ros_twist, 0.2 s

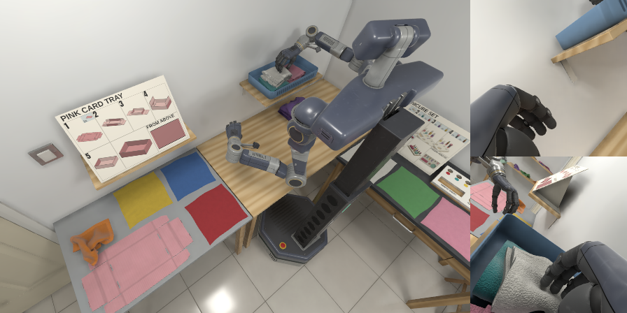R 572 -154 417, 1 35 -94, 3 94 35, 29, tips 15 24 125, 21 69 125, 4 69 125, -13 67 122, -27 68 110. L 422 253 280, 42 -41 -81, -73 37 -57, 35, tips 15 -22 124, 21 -72 125, 4 -72 125, -13 -73 122, -28 -75 109. Base. Camera -245 754 1225, 47 -34 -81, -56 -83 2

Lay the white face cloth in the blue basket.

right_twist: {linear: {x: 0.000, y: -0.002, z: 0.002}, angular: {x: -0.04, y: 0.00, z: 0.00}}
right_gripper: {position: 0.032}
right_thumb: {thumb_x: 0.000, thumb_y: 0.009, thumb_z: 0.000}
right_index: {index_x: 0.000, index_y: -0.006, index_z: 0.000}
right_middle: {middle_x: 0.000, middle_y: 0.000, middle_z: 0.000}
right_ring: {ring_x: 0.000, ring_y: 0.000, ring_z: 0.000}
right_little: {little_x: 0.000, little_y: 0.000, little_z: 0.000}
left_twist: {linear: {x: 0.000, y: 0.000, z: 0.000}, angular: {x: 0.00, y: 0.00, z: 0.00}}
left_gripper: {position: 0.035}
left_thumb: {thumb_x: 0.000, thumb_y: 0.000, thumb_z: 0.000}
left_index: {index_x: 0.000, index_y: 0.000, index_z: 0.000}
left_middle: {middle_x: 0.000, middle_y: 0.000, middle_z: 0.000}
left_ring: {ring_x: 0.000, ring_y: 0.000, ring_z: 0.000}
left_little: {little_x: 0.000, little_y: 0.000, little_z: 0.000}
cmd_vel: {linear: {x: 0.000, y: 0.000}, angular: {z: 0.00}}
